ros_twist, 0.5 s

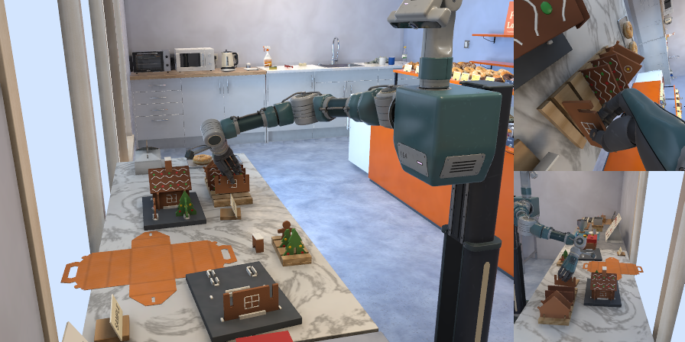R 458 -589 91, -45 11 -88, 4 -99 -14, 1, tips 15 37 124, 21 55 126, 4 53 125, -13 50 122, -28 50 110. Base. Camera 730 1060 630, -21 -93 -29, -97 22 -2

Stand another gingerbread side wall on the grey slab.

twist: {linear: {x: 0.012, y: 0.072, z: 0.078}, angular: {x: 0.00, y: 0.00, z: 0.40}}
gripper: {position: 0.000}
thumb: {thumb_x: 0.000, thumb_y: 0.000, thumb_z: 0.000}
index: {index_x: 0.000, index_y: 0.000, index_z: 0.000}
middle: {middle_x: 0.000, middle_y: 0.000, middle_z: 0.000}
ring: {ring_x: 0.000, ring_y: 0.000, ring_z: 0.000}
little: {little_x: 0.000, little_y: 0.000, little_z: 0.000}
cmd_vel: {linear: {x: 0.000, y: 0.000}, angular: {z: 0.000}}
